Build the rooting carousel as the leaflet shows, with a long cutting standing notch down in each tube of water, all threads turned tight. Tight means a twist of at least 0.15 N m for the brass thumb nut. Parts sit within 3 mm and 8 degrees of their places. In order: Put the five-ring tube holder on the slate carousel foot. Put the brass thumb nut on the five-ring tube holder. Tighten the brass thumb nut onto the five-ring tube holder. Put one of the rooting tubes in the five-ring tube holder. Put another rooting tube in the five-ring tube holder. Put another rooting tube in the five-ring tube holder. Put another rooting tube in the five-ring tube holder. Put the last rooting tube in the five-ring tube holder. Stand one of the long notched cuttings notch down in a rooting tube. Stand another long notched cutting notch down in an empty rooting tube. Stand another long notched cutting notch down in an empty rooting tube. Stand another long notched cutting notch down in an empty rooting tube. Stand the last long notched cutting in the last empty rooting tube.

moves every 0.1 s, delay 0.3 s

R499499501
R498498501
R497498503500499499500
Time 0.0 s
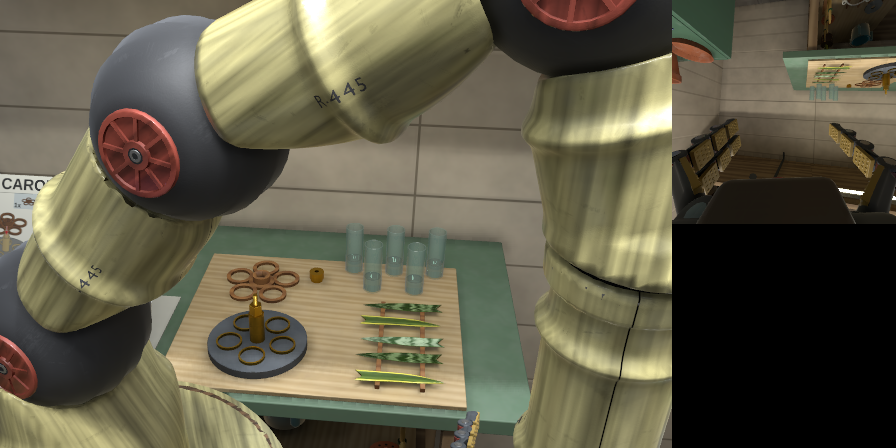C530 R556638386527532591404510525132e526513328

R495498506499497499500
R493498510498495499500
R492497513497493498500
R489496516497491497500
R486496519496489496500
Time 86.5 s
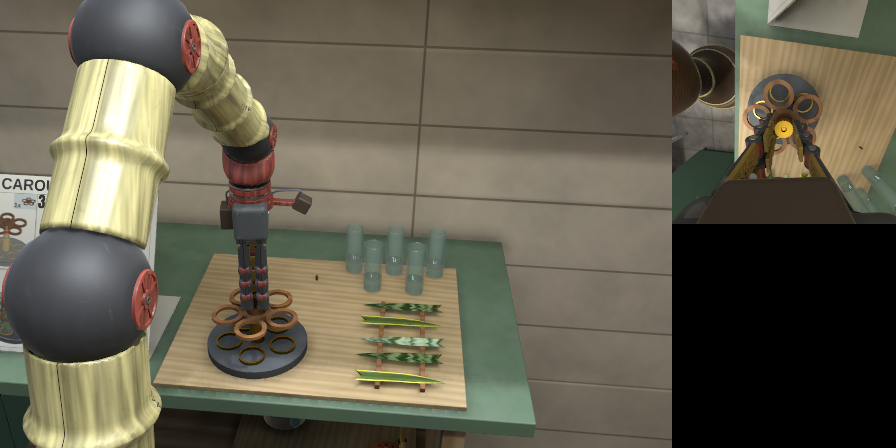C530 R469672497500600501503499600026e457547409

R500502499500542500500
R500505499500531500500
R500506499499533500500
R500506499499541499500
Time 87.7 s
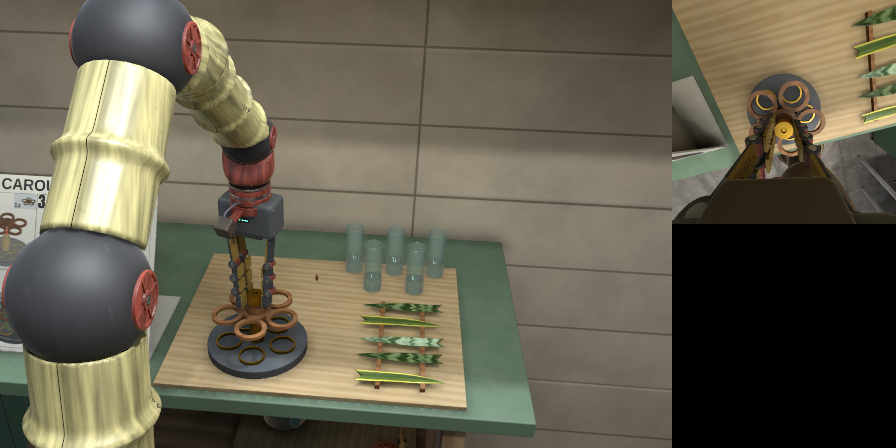C530 R469673497500600500591500459026e457547410

hold
hold
R500501499
R500499499500501499516
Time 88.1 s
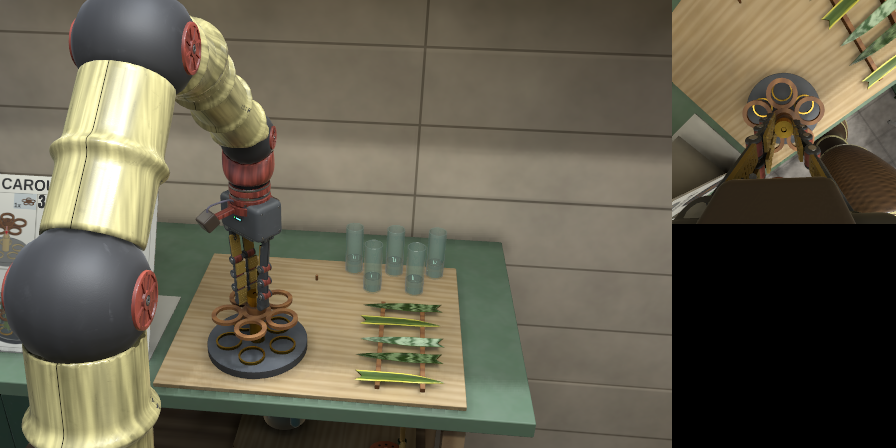C530 R469673496500600500572500431026e457547410

R500498499
R500498499500500500500
hold
hold
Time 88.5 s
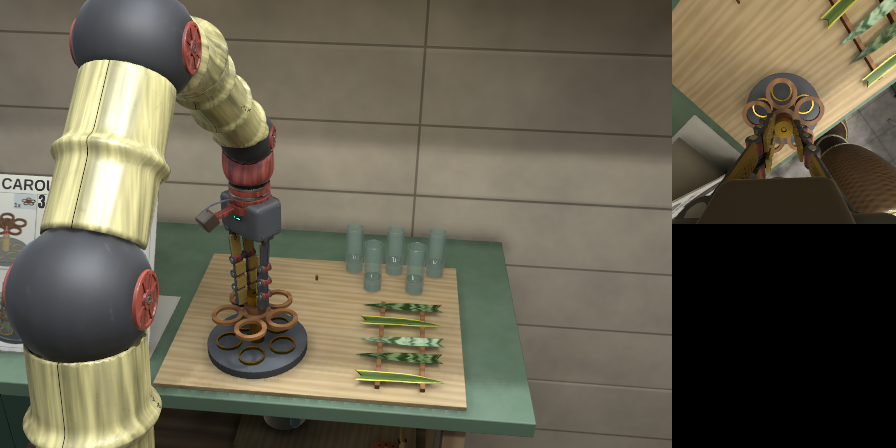C530 R469673497500600500572500430026e457547410

R500498498
R500497498
R500488499
R502478501501499499511
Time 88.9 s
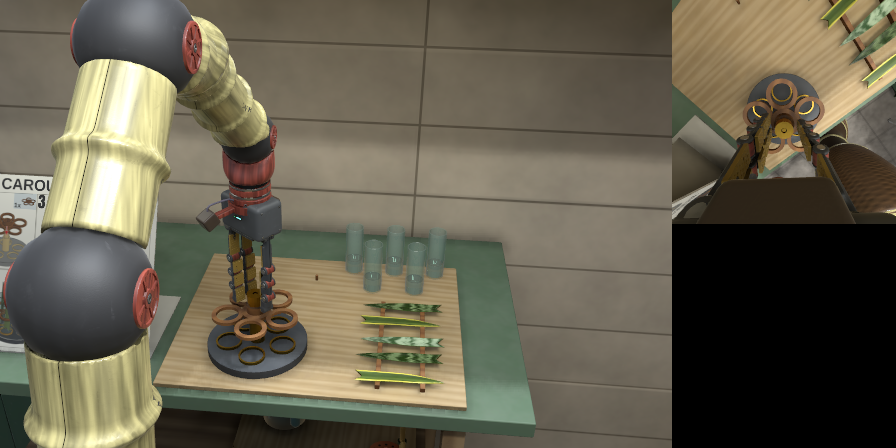C530 R469673497500600500572500430042e457547410

R513475511503497498500
R525480522505494497500
R536489531507492496500
R541495536508491495500
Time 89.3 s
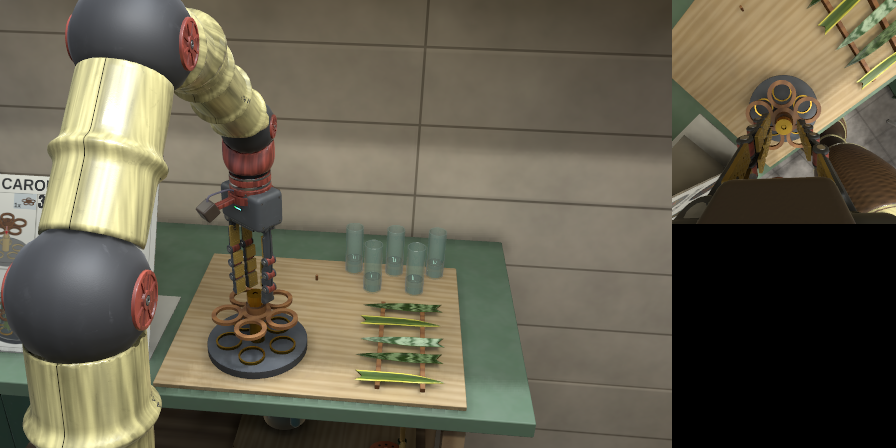C530 R470667497501600501572500431042e457546408

R542498536508490495500
R541499535508490495500
R541499535509490495500
R541499535509491495500
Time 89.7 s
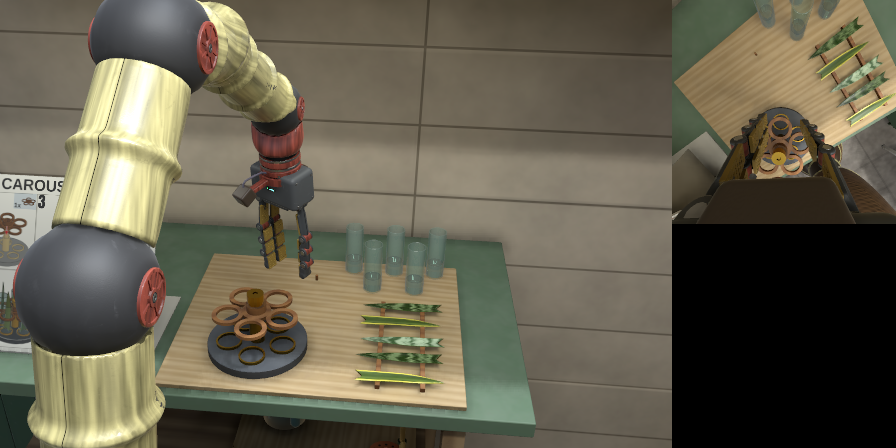C530 R485663510506599510580501440053e460547411

R541499535509491494500
R540500535509491494500
R535502532508492495500
R530502526507493496500
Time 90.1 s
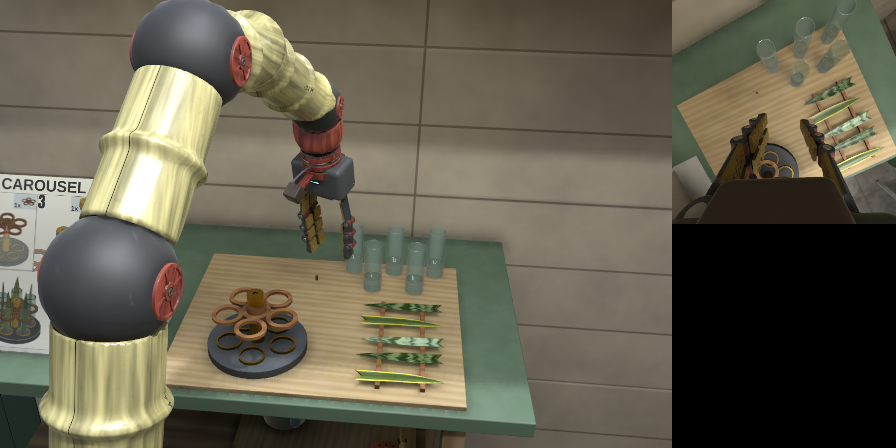C530 R503663525510597522587502451053e467552418

R521504518506495497500
R514504512505496497500
R506503505
hold
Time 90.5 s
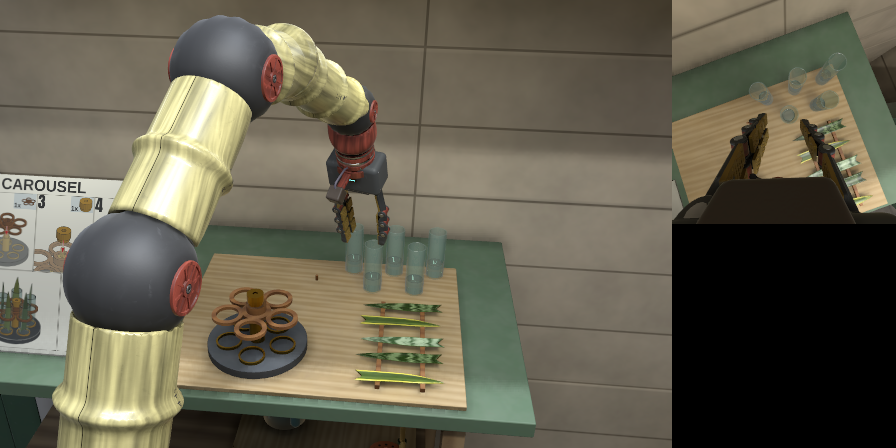C530 R517665537513594532592501461053e474558424

hold
hold
R500509499
R500519499
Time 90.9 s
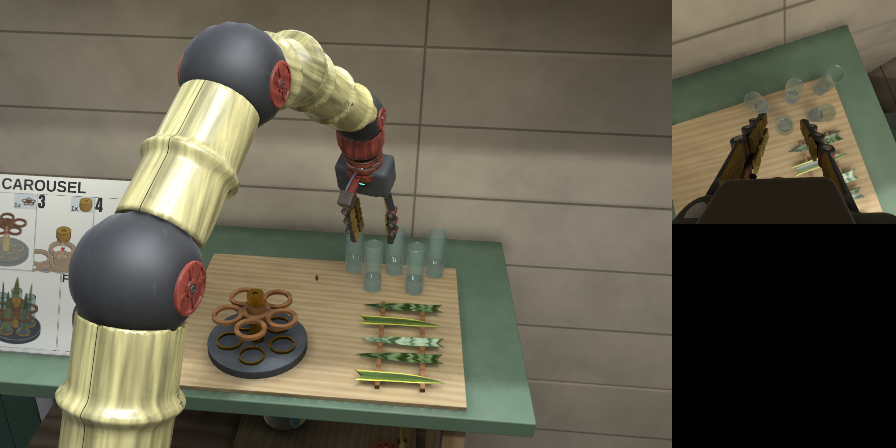C530 R520666539514593535593500464053e475560426

R500521499
R500512499
R499504498
hold
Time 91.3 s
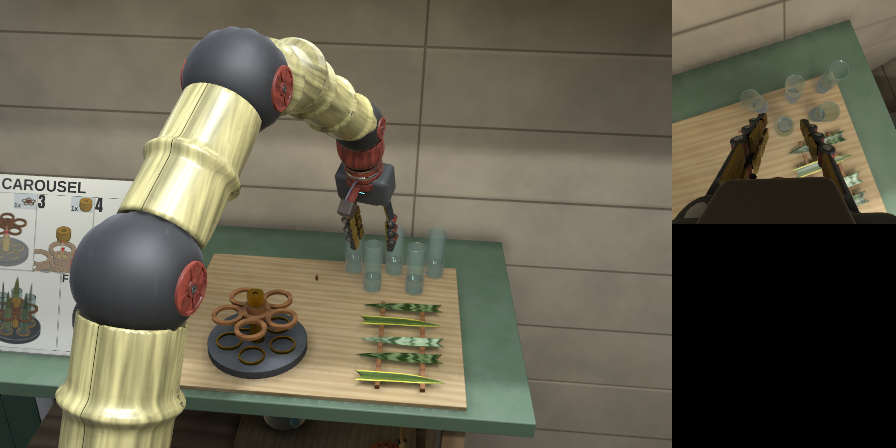C530 R520672540514593535593500463053e476561427

hold
R500498499500500500460
R500498499500500500460
R500498499500500500460
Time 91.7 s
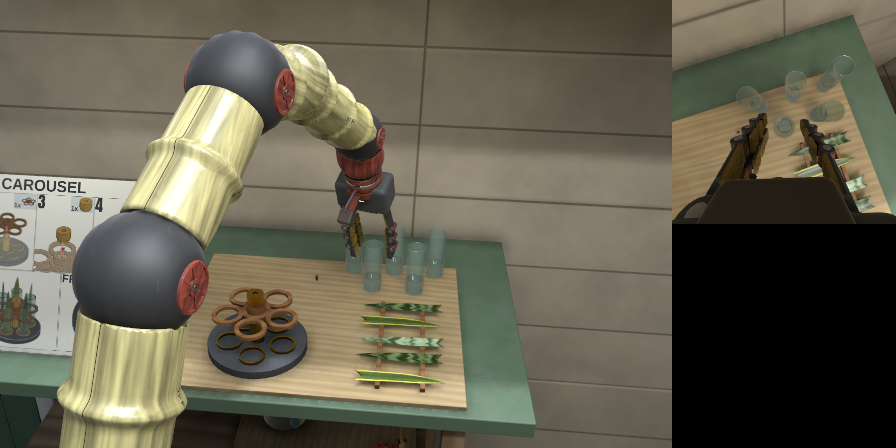C530 R520674539514593535593500463053e476562428

hold
R499498499500500500460
R499498499500500500461
hold
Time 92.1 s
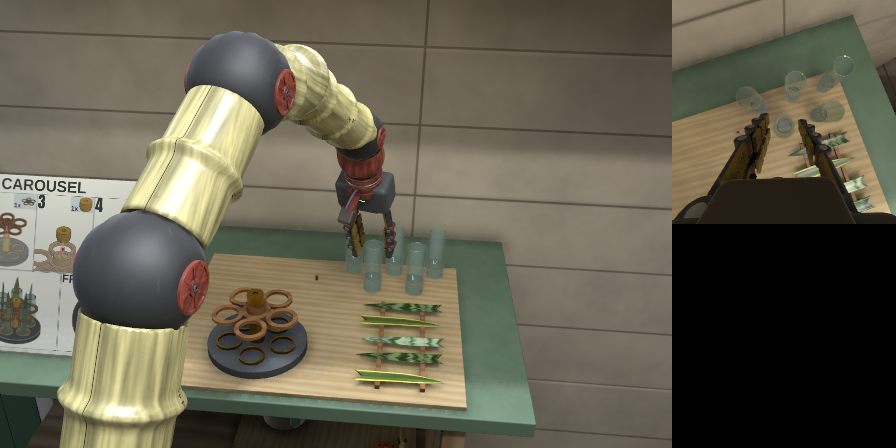C530 R520674540514593535593500463042e476563428

hold
hold
hold
hold
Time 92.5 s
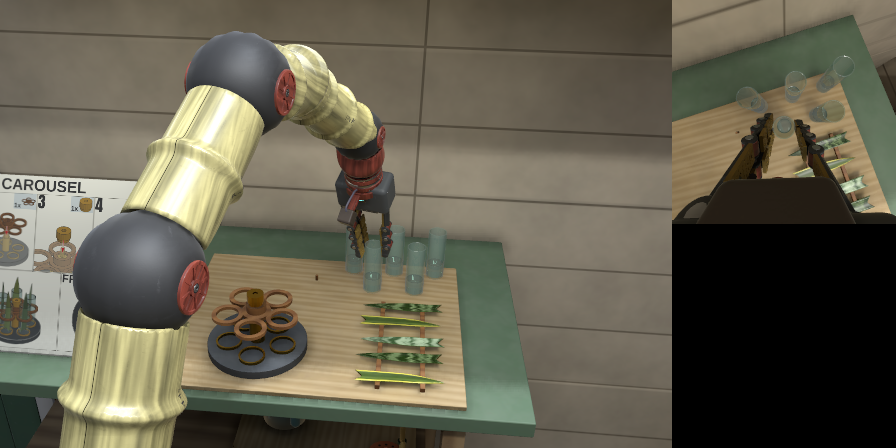C530 R520674540514593534593500463033e476563429

hold
R499488498
R497476496
R490464490
R480462482
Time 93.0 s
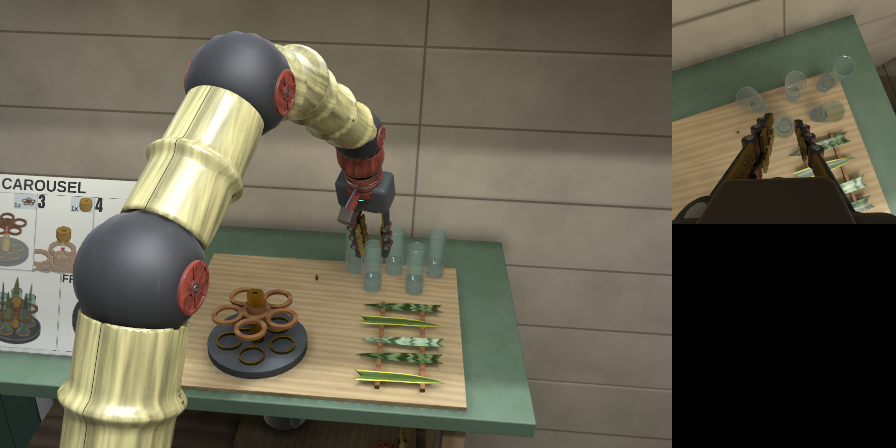C530 R520674540514593534593500463033e476563429

R471466475
R465473470500501500500
R462481467
R460485465
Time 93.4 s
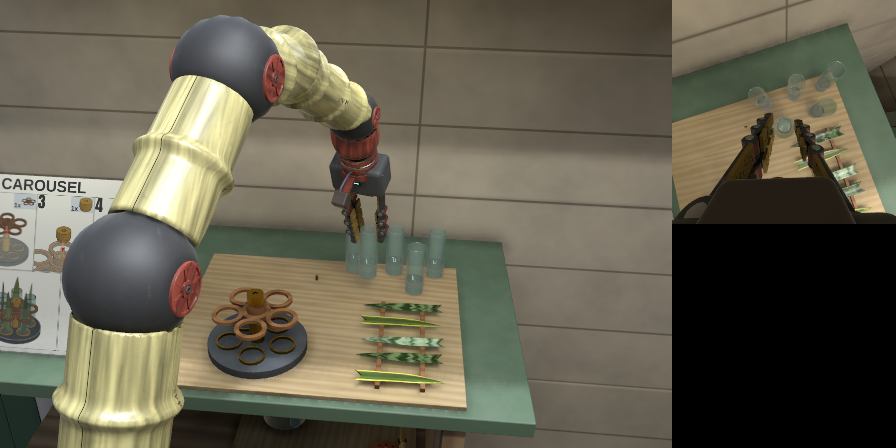C530 R516663536514593535593500464033e473556422

R460488465
R460489465499501500500
R461491466
R464491468
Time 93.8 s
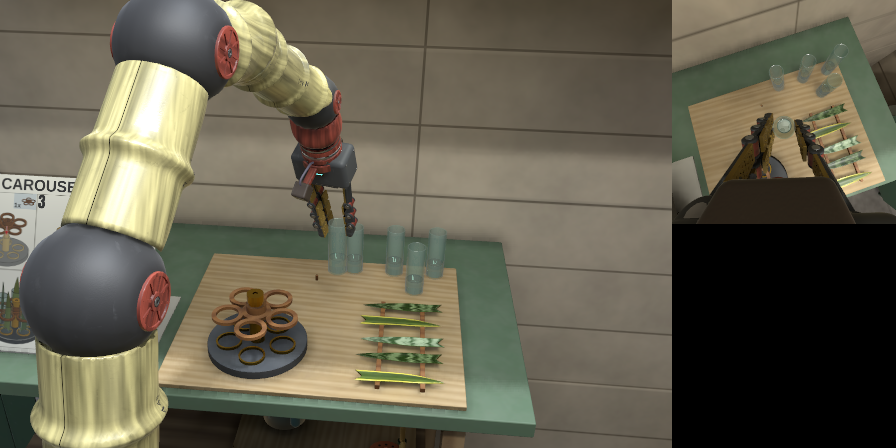C530 R501655524515592536593500463033e464547408

R469494473
R475497478
R483503485
R491506491
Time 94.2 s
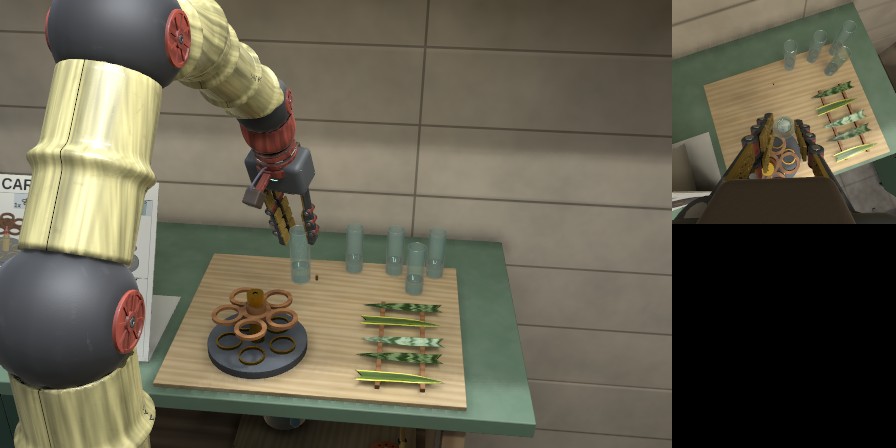C530 R485651511515592535592499462033e457541395

R497505496
hold
R500498499
hold
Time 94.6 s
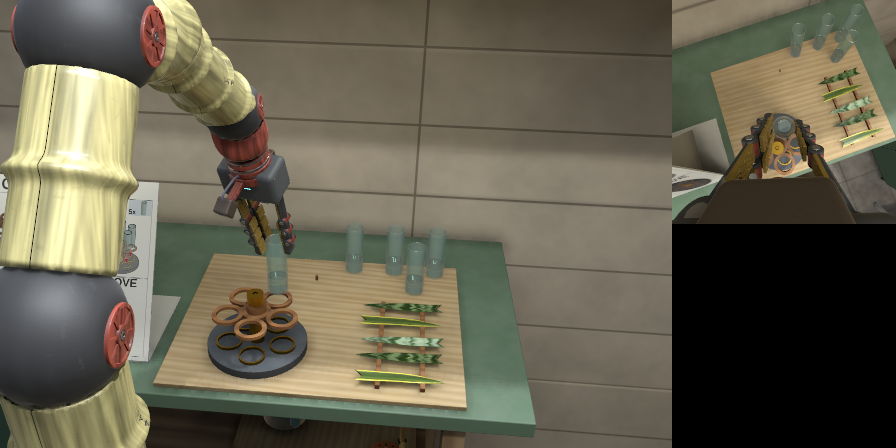C530 R477652505515593535592499462033e454539390

hold
R500500499
R500502498
R500507498
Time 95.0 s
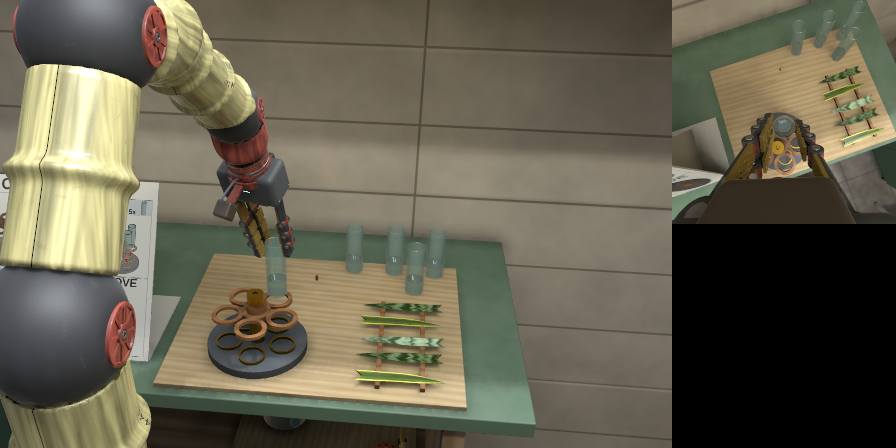C530 R477653505515593534592500462033e454539390

R500511498
R500518498
R500523499
R499526499
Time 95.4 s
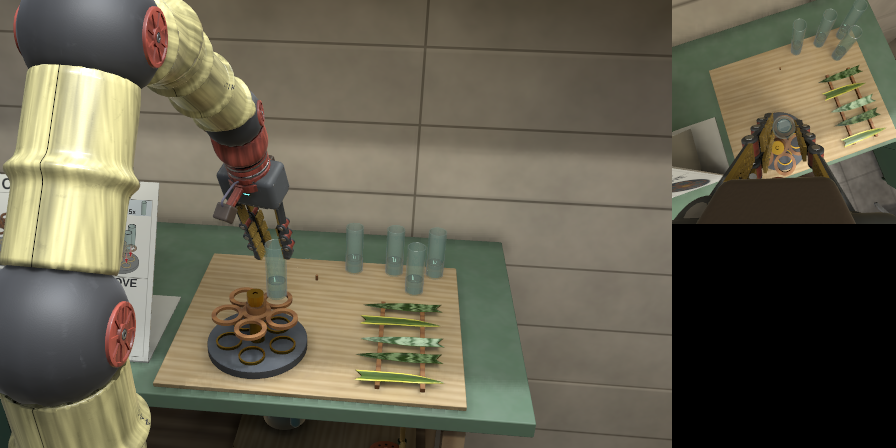C530 R477655504515593535592500462033e454540390

R499524499
R500518498
R500510498
R500504498
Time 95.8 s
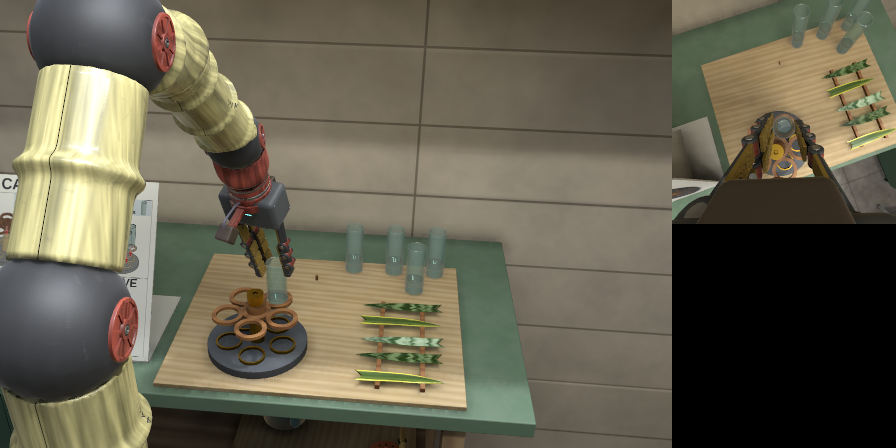C530 R477664505515593534592499462033e455542395

R500502498
R500500499500501500500
hold
R499498499
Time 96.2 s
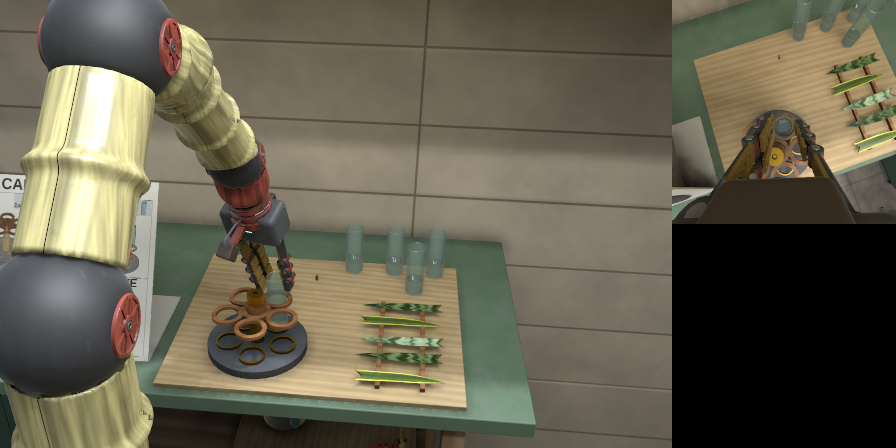C530 R477670504515593535592500462033e455544397

hold
R500498498500500500510
R500498499500500500507
hold
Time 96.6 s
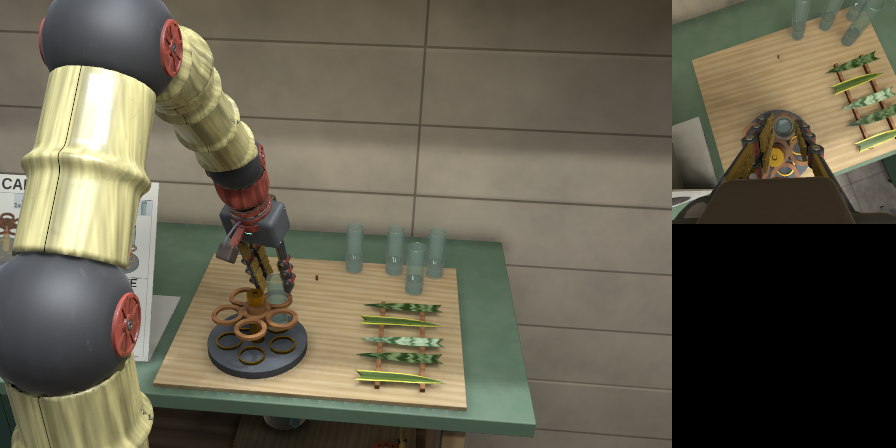C530 R477671505515593534592500461033e455544398

hold
hold
hold
R500497498
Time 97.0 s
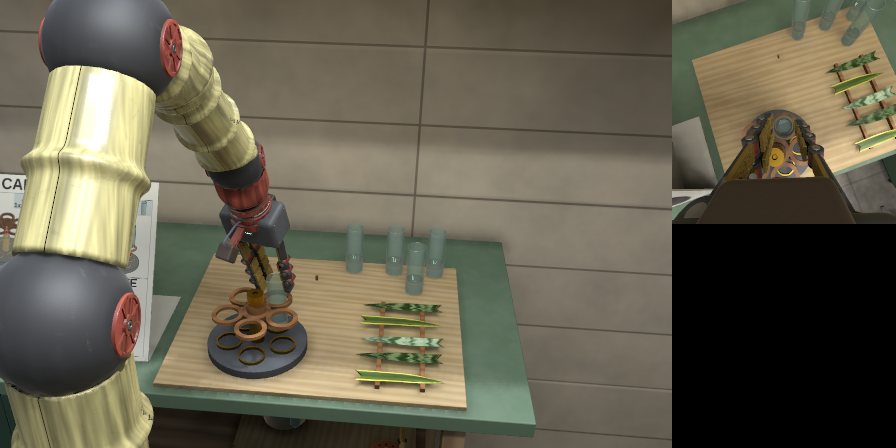C530 R477671504515593534592500461033e455544398

R500488498
R501478501501500500513
R507472510501499500500
R514474521
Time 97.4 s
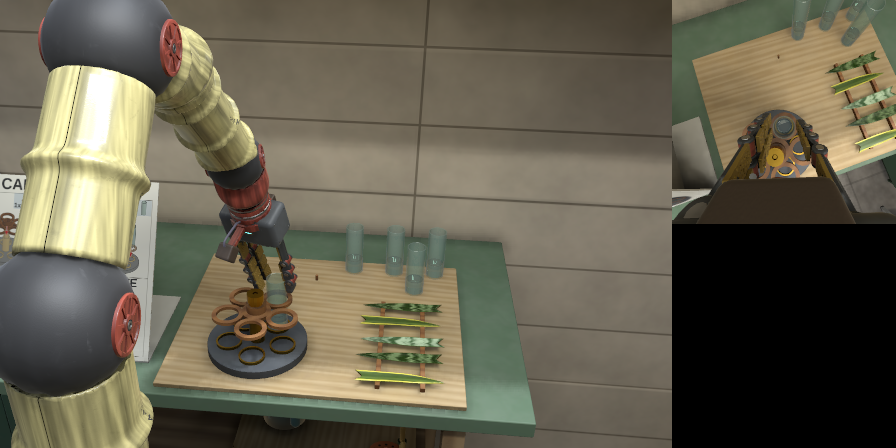C530 R477670504515593534592499461040e455544398

R522484534500498500500
R527495542500498500500
R529501545500498500500
R530502545501498500500
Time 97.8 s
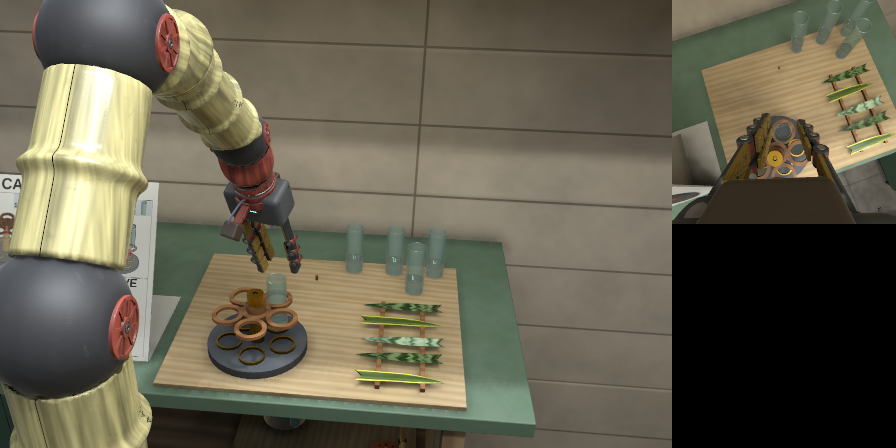C530 R480661508515592535592500462045e456542397

R529502544501498500500
R529503543501498499500
R528503544502497499500
R528504542
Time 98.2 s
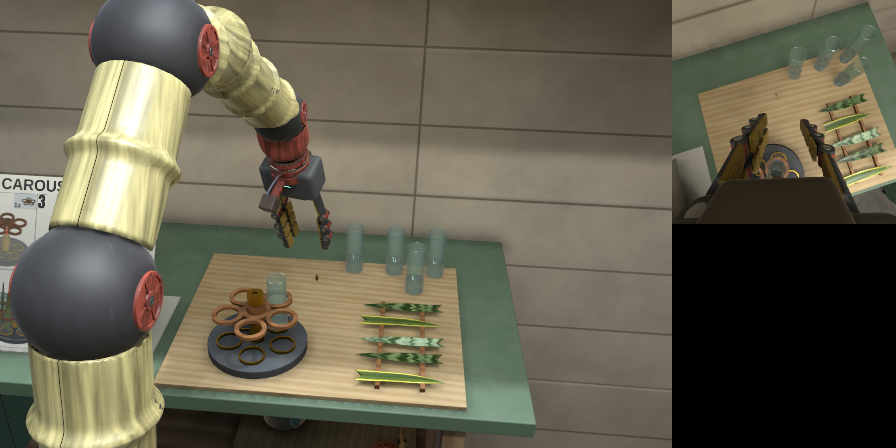C530 R491661527513593535594500465053e462548412

R525504538502498500500
R521505532
R515505523501499499500
R509504515501499499500
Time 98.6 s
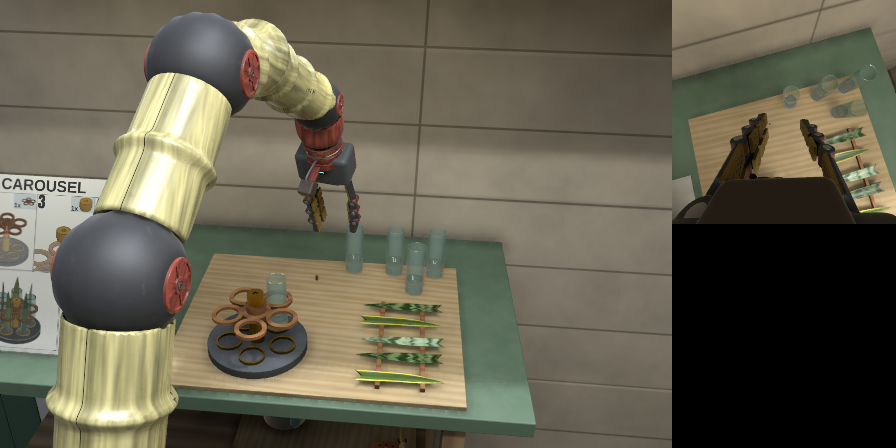C530 R504663545512593535595500468053e469558427

R503502506
hold
hold
R499498498501500500500
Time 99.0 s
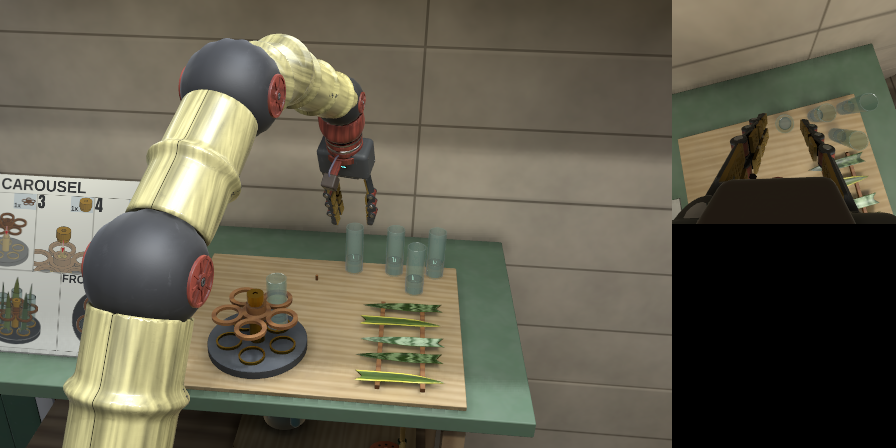C530 R511666555511593535595500470053e473567436

R500499499
hold
hold
hold
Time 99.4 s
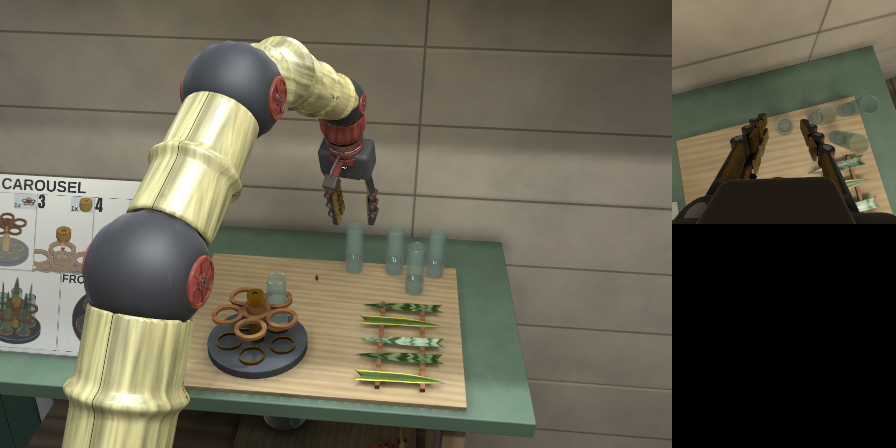C530 R511666556512592536595500470053e474567436

R499508498
R499518499
R499521499
R500513499
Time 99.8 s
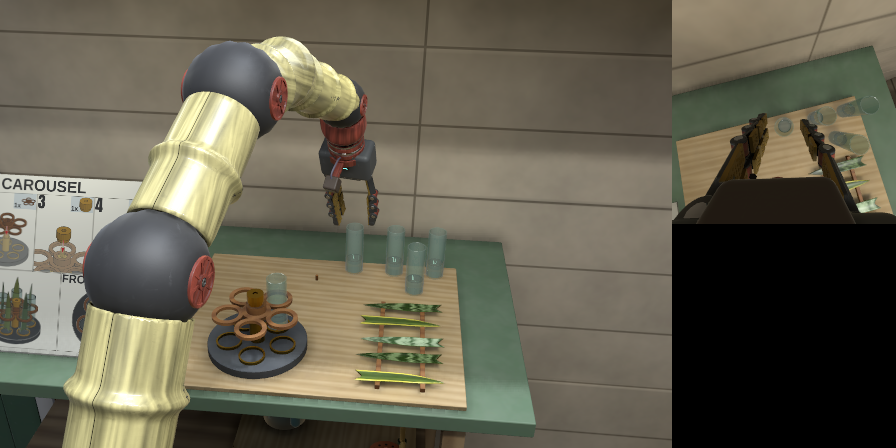C530 R512666556512592537595500470053e474567436

hold
R499499497
hold
R499498499500500500460
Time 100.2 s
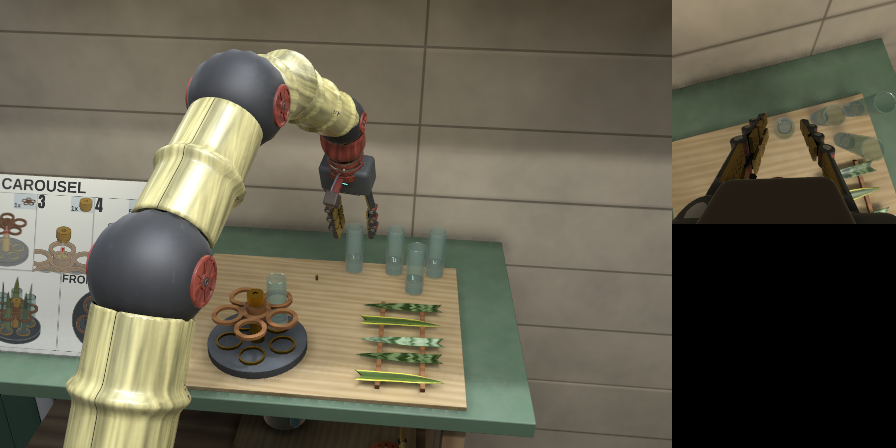C530 R512674556511592536595500470053e474570438

R500498499500500500460
R500498499500500500460
hold
R499498499500500500460
